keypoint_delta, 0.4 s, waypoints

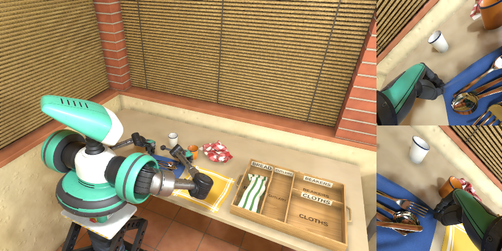R -40 1086 1262, 3 100 6, 44 -7 90, 0, tips 15 37 125, 21 50 125, 4 48 125, -12 48 122, -28 49 109. L -256 1087 1367, 3 100 6, -43 6 -90, 0, tips 15 -37 125, 22 -50 125, 4 -48 125, -12 -47 122, -28 -49 109. Base. Camera 1915, -1 54 84, 100 1 0

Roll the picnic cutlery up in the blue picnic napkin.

R495493490506499513506496512t500511497i499493498m500499500r500501500l500501500 L495493489505500512505497512t501488497i499506498m500502499r500500500l500500500 B500500500
